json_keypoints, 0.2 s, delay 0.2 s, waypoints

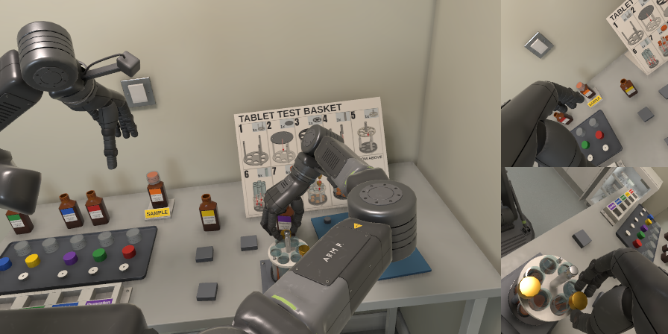R 521 -294 108, 0 0 -100, -32 95 0, 23, tips 14 28 124, 24 65 125, 6 65 125, -10 41 57, -22 41 52. L 438 -12 406, 0 0 -100, -100 0 0, 96, tips 15 12 123, 21 -106 124, 4 -106 125, -13 -107 122, -28 -104 102. Base. Camera -198 -300 721, 85 8 -51, 2 -99 -11
{"right": {"points": [520.6, -294.5, 227.7, 527.3, -314.1, 107.6, 513.7, -273.8, 107.8], "thumb": [13.7, 27.7, 124.0], "index": [24.0, 65.2, 125.1], "middle": [6.2, 65.3, 124.6], "ring": [-9.9, 41.2, 57.4], "little": [-22.1, 40.7, 52.3]}, "left": {"points": [438.1, -11.9, 526.3, 380.1, -12.4, 406.4, 496.1, -12.1, 406.3], "thumb": [15.1, 12.0, 123.1], "index": [21.1, -105.6, 124.2], "middle": [4.0, -106.2, 125.3], "ring": [-12.5, -106.9, 121.5], "little": [-28.1, -104.4, 102.2]}, "base": [0.0, 0.0, 0.000]}

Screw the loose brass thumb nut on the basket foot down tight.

{"right": {"points": [519.8, -293.6, 228.2, 534.3, -309.2, 108.2, 506.5, -277.9, 108.1], "thumb": [13.7, 28.7, 123.9], "index": [24.0, 65.3, 125.1], "middle": [6.2, 65.0, 124.5], "ring": [-10.0, 40.4, 58.5], "little": [-21.9, 40.5, 54.0]}, "left": {"points": [437.9, -11.7, 526.7, 379.7, -11.9, 406.8, 495.7, -11.7, 406.6]}, "base": [-0.2, -0.3, 0.000]}
